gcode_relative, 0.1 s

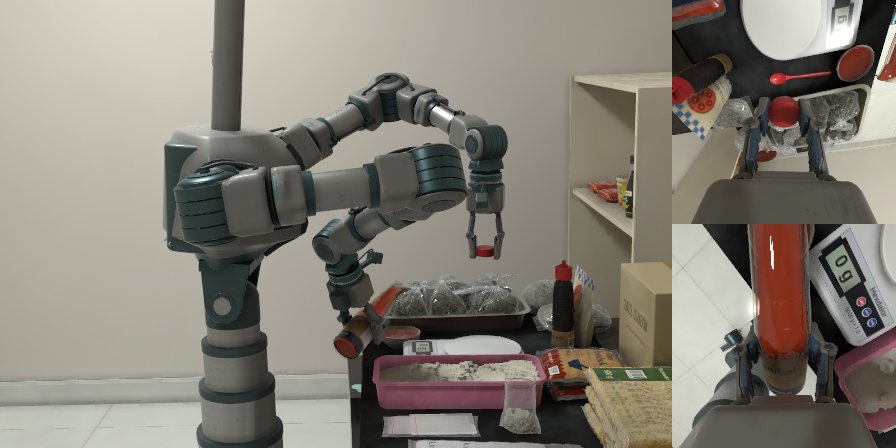R 233 129 67, 19 33 -93, 87 -49 0, 55. L 473 232 206, -1 0 -100, -99 15 1, 35. Base. Camera 406 -1497 627, -13 97 -20, 99 13 -4

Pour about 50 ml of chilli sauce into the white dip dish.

T1 G91 G1 X0.0 Y0.0 Z0.0 A0.0 B0.0 C0.0 S44.9
T2 G91 G1 X0.0 Y0.0 Z0.0 A0.0 B0.0 C0.0 S25.3
